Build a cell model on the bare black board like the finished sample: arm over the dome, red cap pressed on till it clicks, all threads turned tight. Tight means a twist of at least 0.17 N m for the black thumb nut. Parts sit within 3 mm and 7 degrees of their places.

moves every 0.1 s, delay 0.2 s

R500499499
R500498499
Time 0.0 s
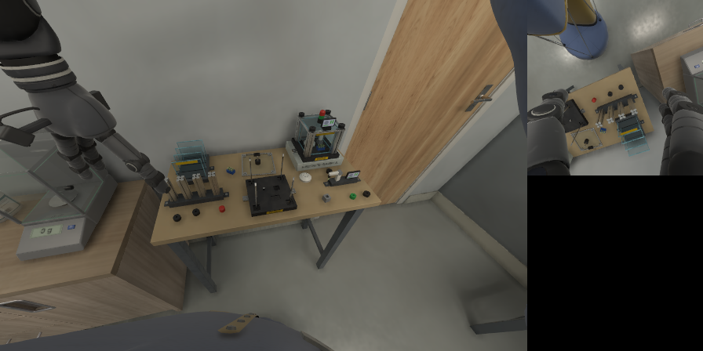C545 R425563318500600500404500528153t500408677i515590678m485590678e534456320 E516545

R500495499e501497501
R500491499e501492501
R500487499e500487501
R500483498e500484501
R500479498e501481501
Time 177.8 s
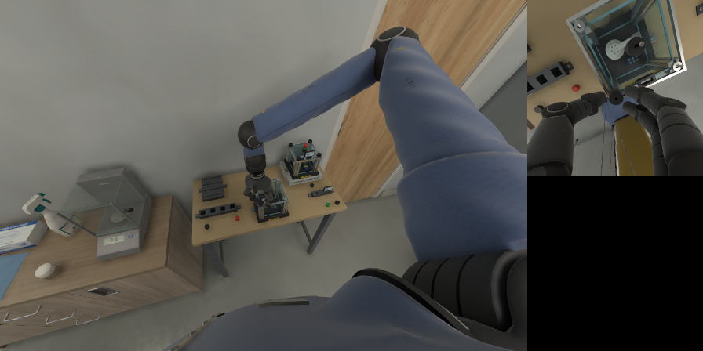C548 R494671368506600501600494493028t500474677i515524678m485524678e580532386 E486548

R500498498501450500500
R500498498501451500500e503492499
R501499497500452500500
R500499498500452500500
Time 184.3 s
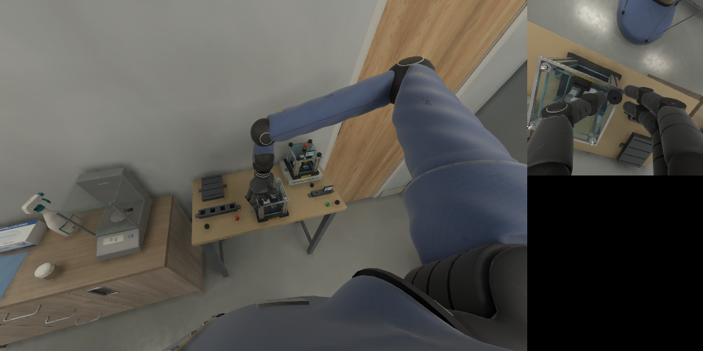C548 R494670368495600497429494430028t500474677i515524678m485525678e597546382 E486548

R498499499500450500500
R498499499501450500500
R498499498501449499500e485492503
R498498498501448499500
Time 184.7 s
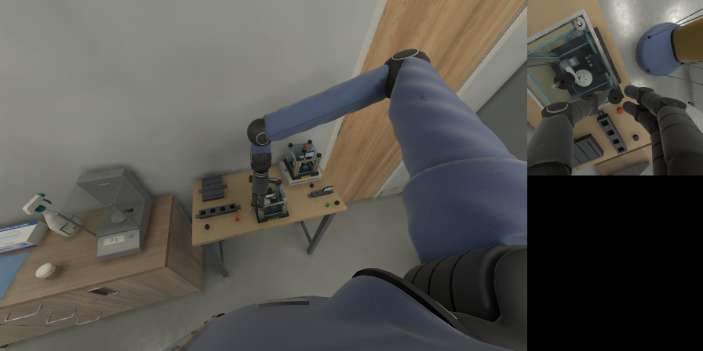C548 R494671368499600495494495400028t500474677i515524678m485524678e592543384 E486548

R498498499500448499500e486487503
R498497499500448500500
R499499498500448500500
R499500497500448499500e490490502
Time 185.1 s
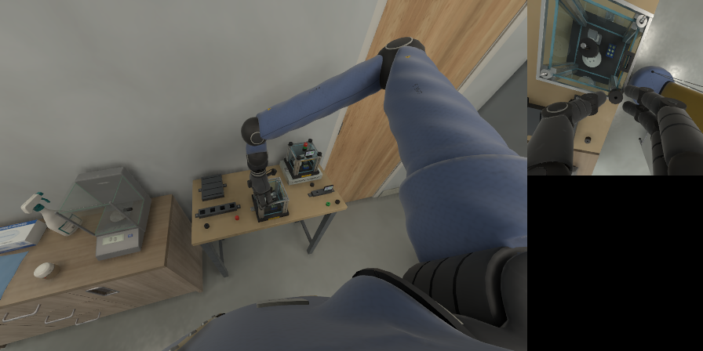C548 R493670368503600496564495424028t500474677i515524678m485524678e585536385 E486548

R499499497500447499500
R499498497500448500500e493488500
R500498497500449500500
R500498498501450500500
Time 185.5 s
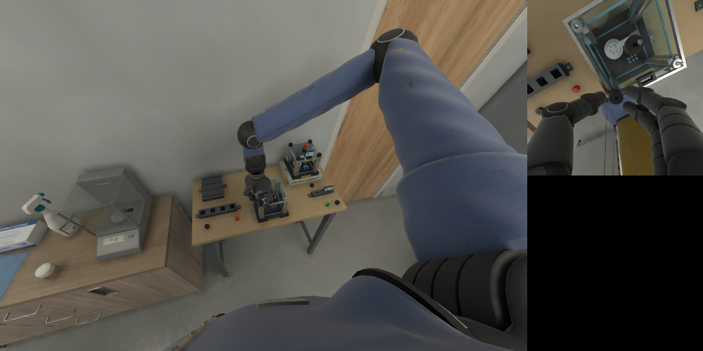C548 R493670368506600500599494490028t500474677i515524678m485524678e580532386 E486548

R500499498500451500500e500493499
R500499498500451500500
R500498498500451500500
R500499498500452500500e504494497
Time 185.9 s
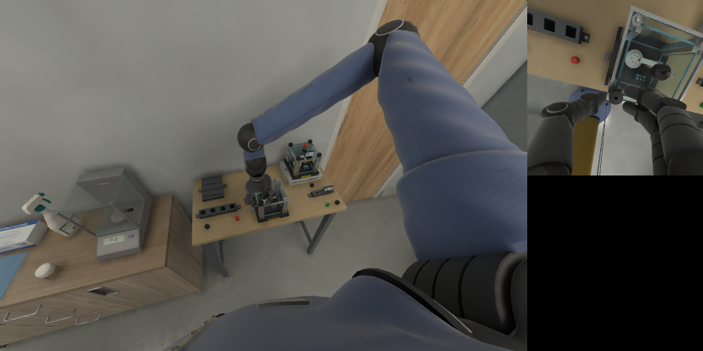C548 R493671367504600505580494559028t500474677i515524678m485524678e578528386 E486548

R500499498500453500500
R500498498500455500500
R500498498500470500500
hold
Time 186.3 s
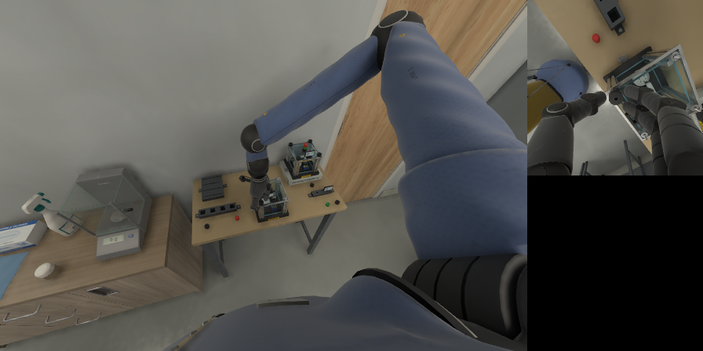C548 R494670367501600507523493597028t500474677i515524678m485524678e580524385 E486548

R499499499
hold
Rt500504500i500497500m500496500
R499500498t500511500i500490500m500494500
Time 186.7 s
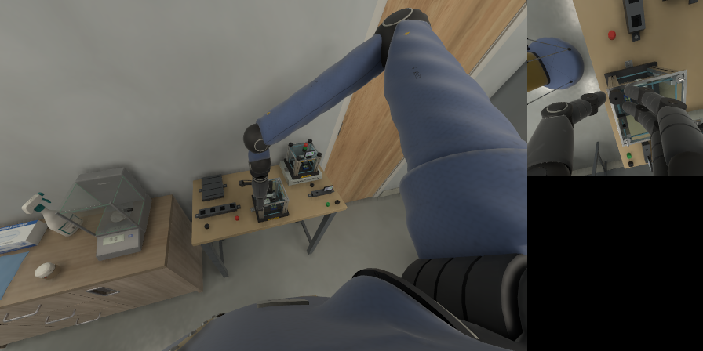C548 R494670367499600507505493600028t500474677i515524678m485524678e581524385 E486548

R500502497t500506500i500494500m500494500
Ri500495500m500494500
R500500499501502500500t500504498i500498499m500497499
Rt500512495i500492497m500492497
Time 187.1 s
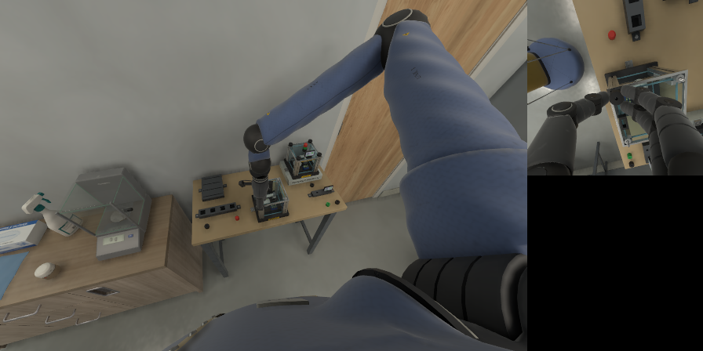C548 R494670367499600507505493600016t500480677i515518678m485519679e581525385 E486548

R499500498500504500500t500520492i500486495m500487495
R498499499500519500500t500522490i500484494m500485494e497502501
R498499499500537500500t500522490
R498499500500546500500t500521491
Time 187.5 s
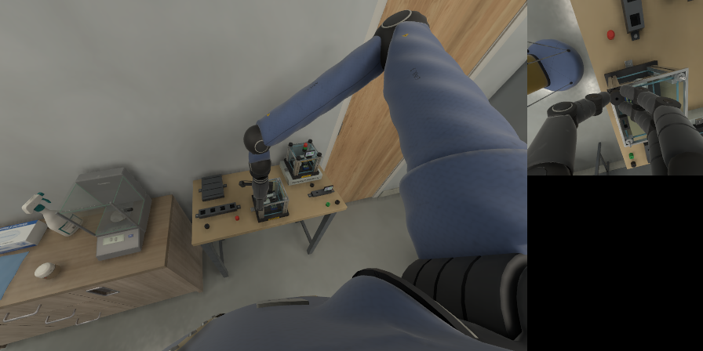C548 R494671367500600507512493599012t500482676i515517678m485517678e580525385 E486548

R498499500500548500500t500520491m500485494e499508502
R498499500500548500500
R498499500500549500500
R498499500500550500500e502509500
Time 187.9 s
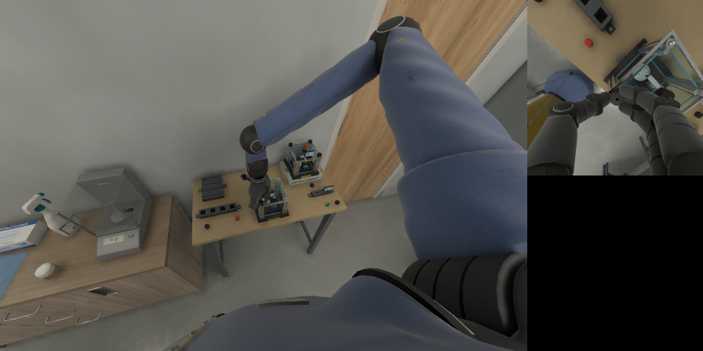C548 R493671367503600506570494571012t500482676i515516677m485517678e578529386 E486548

R499499500500550500500
R499499500500551500500
R499499501500551500500e511512500
R499499500500552500500
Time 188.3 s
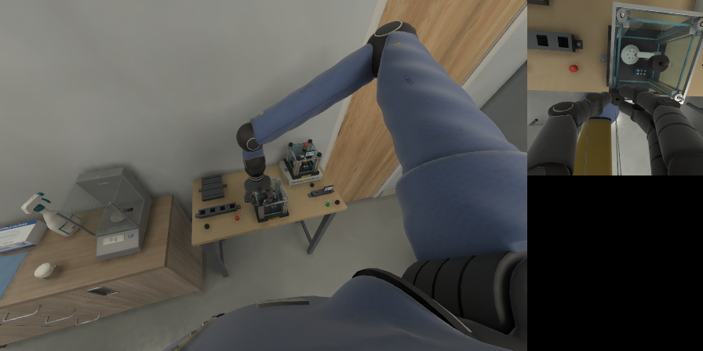C548 R493670368505600501600495506012t500482676i515516677m485517678e580532386 E486548

R499499500500552500500
R500499500500552500500e517511498
R500499500500553500500
R500499499501553500500t500519492
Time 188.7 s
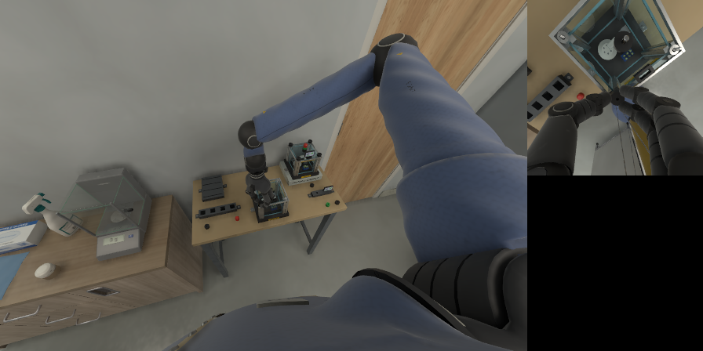C548 R493671368504600497576495436012t500483676i515516678m485517678e585538386 E486548

R500499499501552500500e519514496
R500499499500551501500
R500498499500551501500e519511495
R500499498500551500500
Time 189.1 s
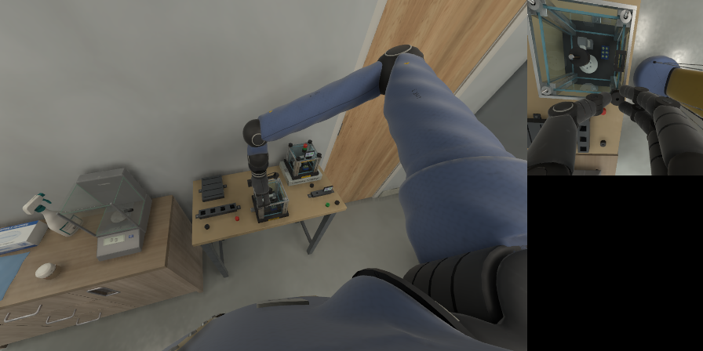C548 R494671369501600495510495401012t500483676i515516678m485517678e592542384 E486548

R499499498500550500500
R499499498500549501500
R500499498500549501500
R500499498500548500500t500519492i500486495m500487495
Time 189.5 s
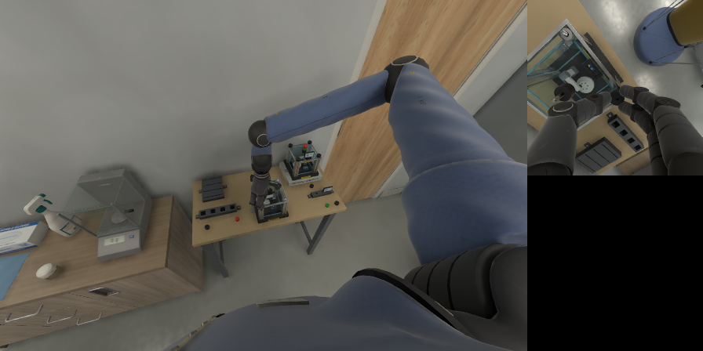C548 R494673369496600496440494420012t500482676i515516678m485517678e598549382 E486548

R499499497500548500500e506504498
R499499497501547500500
R498498497501547500500
R498499498500547500500
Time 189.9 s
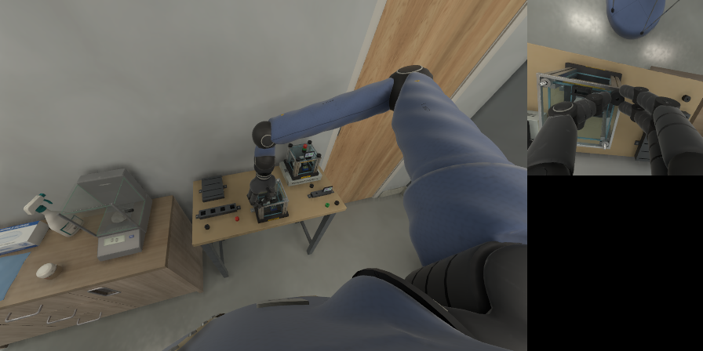C548 R495672368494600499403494478012t500482676i515516678m485517678e600551382 E486548

R498499498500546501500
R498498498500545501500
R498499498500541500500e497497502
R498499498500526500500t500518493i500487495
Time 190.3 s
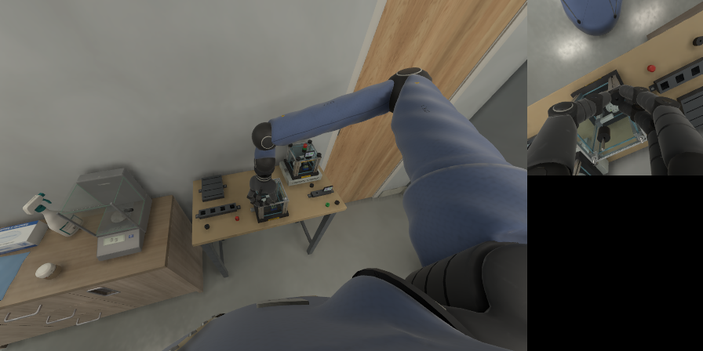C548 R495672368494600504411493545012t500482676i515516678m485517678e600555382 E486548

Rm500487495
hold
Ri500488495
R499498499t500513495i500491497m500491497
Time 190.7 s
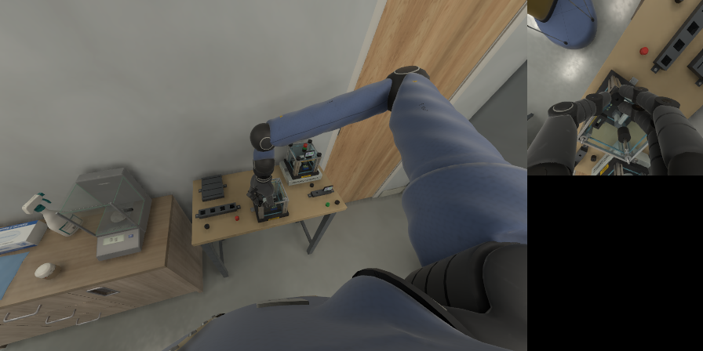C548 R495671367495600505429493570012t500482677i515516678m485517678e599553382 E486548

Rt500504499i500497499m500497499e502495500
R499497499501496500500t500499500i500501500m500501500e497485501
R499496500501481499500t500498500i500502500m500502500e500483500
R498496500500466499500t500497500i500503500m500503500e504487499
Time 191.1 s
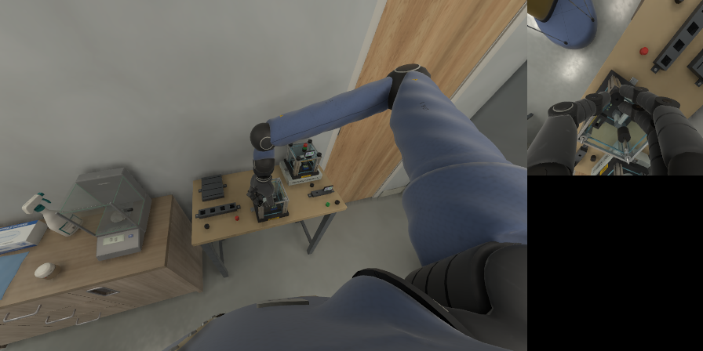C548 R494670367495600505427492568015t500480677i515517678m485518678e598549382 E486548

R499497500500458500500t500497499i500504500m500505500e507493497
R499497501500455500500t500495499i500506500m500506500
R500501499500454500500t500496499m500504500e504497499
R499498500500454500500
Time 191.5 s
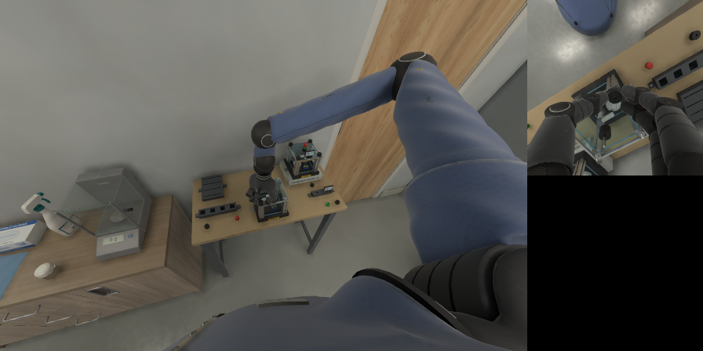C548 R494669368493600502402493519024t500476677i515521678m485522678e598544382 E486548

R499499500500454500500t500499500e502502499
R499500499500454499500t500501500i500501500
R499498500500453500500
R499498500500451500500
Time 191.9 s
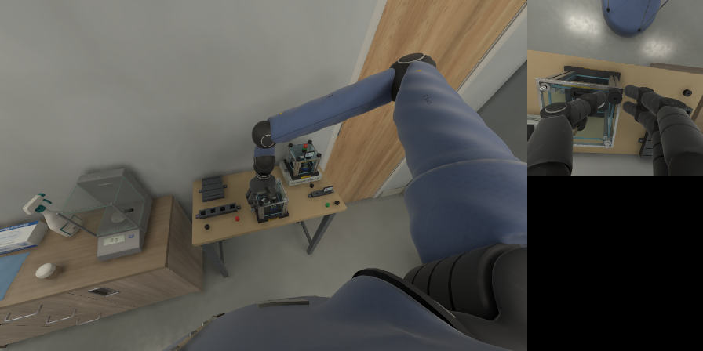C548 R494671368494600498412494453029t500473676i515524678m485524678e598545382 E486548

R498499500500450500500e491492502
R497498499501449500500
R498498498501450499500e487490503
R498498499500450499500
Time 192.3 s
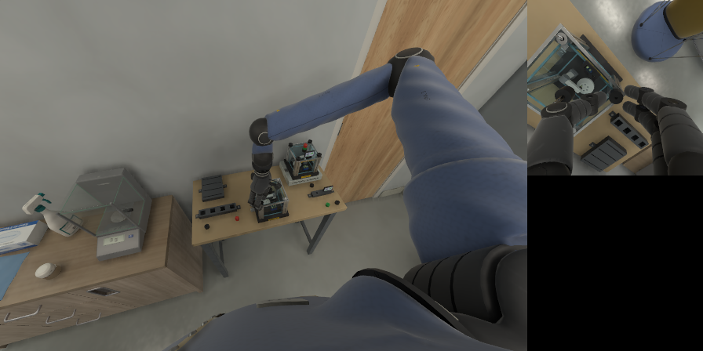C548 R494670368497600495466494406028t500474676i515524678m485524678e594541383 E486548

R498499498500450499500e486488504
R499499499500449500500
R498499499500448500500e485488502
R498500498500448500500
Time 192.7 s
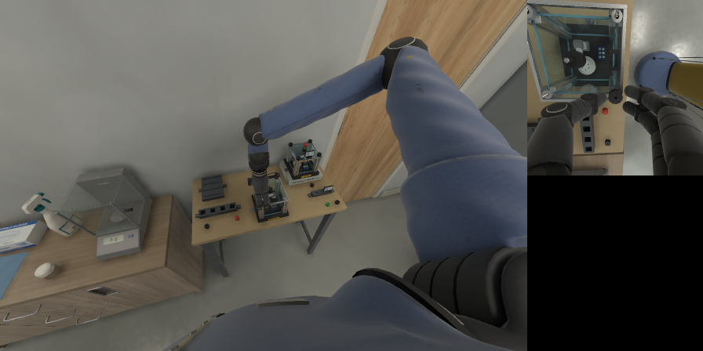C548 R494671368502600495538495408028t500474676i515524678m485524678e587537385 E486548

R498497498501447500500
R499497498501447500500e487487501
R500499497500448499500
R499499497500448499500
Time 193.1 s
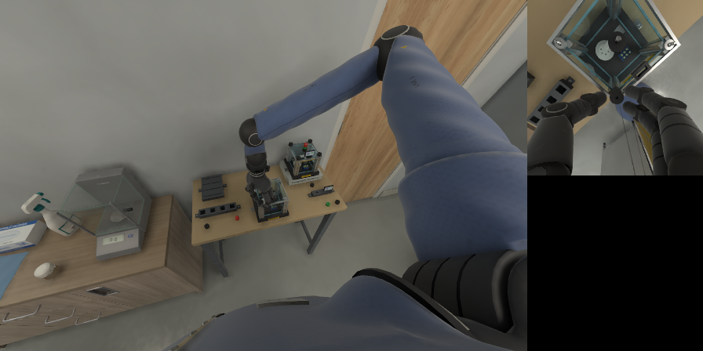C548 R493670368505600499592495460028t500474676i515524678m485524678e581531386 E486548

R499499497500449500500e493491499
R499498498500449500500
R500498498500449500500
R500499498500450500500e502493499
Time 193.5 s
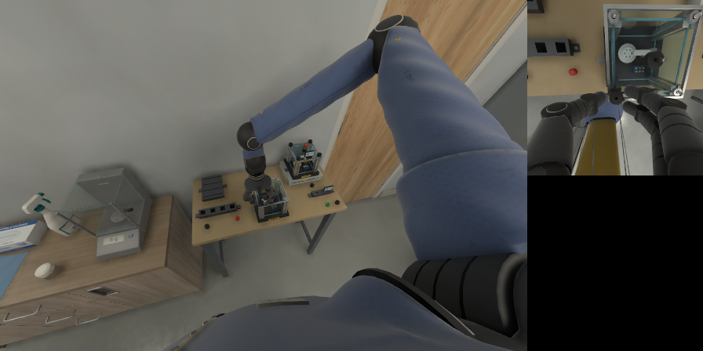C548 R494670368505600503594494534028t500474676i515524678m485524678e577526386 E486548

R501499498500451500500
R500499497500452500500
R500499498500452500500e505494497
R500498499501454500500
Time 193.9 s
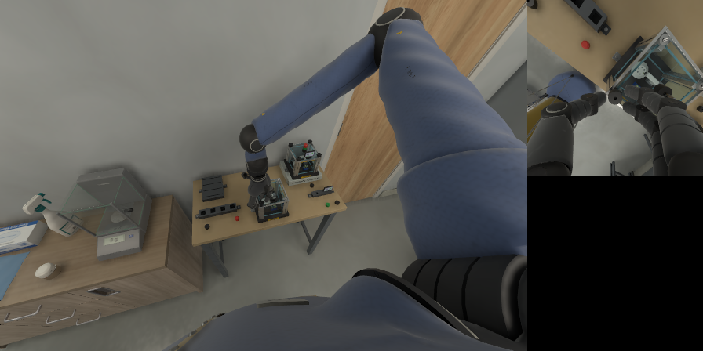C548 R494671367502600506548494588028t500474676i515524678m485524678e577524385 E486548

R500498498500470500500
R500498498500488500500
hold
R499499499
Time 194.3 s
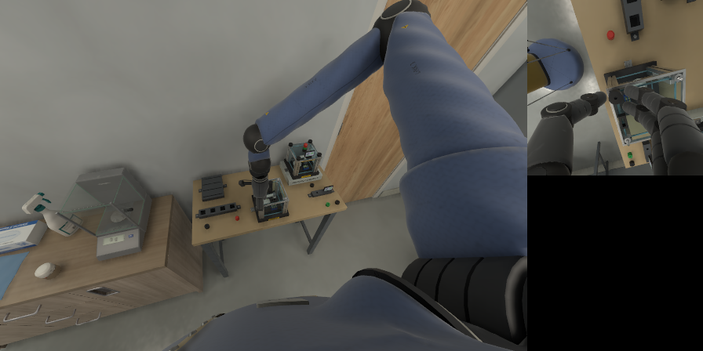C548 R494670367500600507505493600028t500474676i515524678m485524678e578521385 E486548

Rt500502500i500497500m500496500
R499501498t500510500i500490500m500495500
R500502497i500490500m500495500
R500502497500501500500t500501500i500495500m500495500
R500500498500502500500t500497500i500500499m500495500
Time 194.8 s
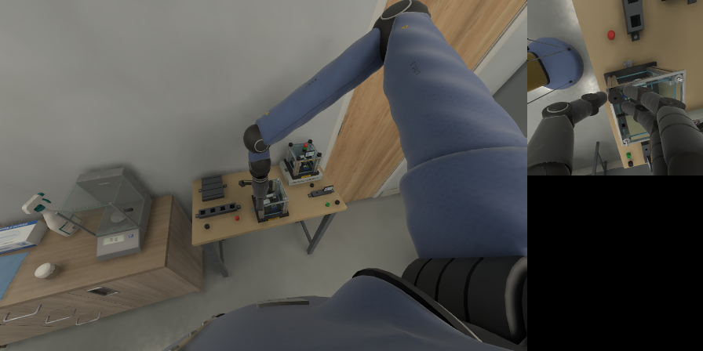C548 R494671367500600507505493600019t500479676i515519678m485521678e578522385 E486548

R499500499500502500500t500504499i500496499m500497499
R499500499500504500500t500515495i500488496m500491496
R498499498500519500500t500524490i500481493m500484493e509520502
R498499499500536500500t500526487i500479491m500481491
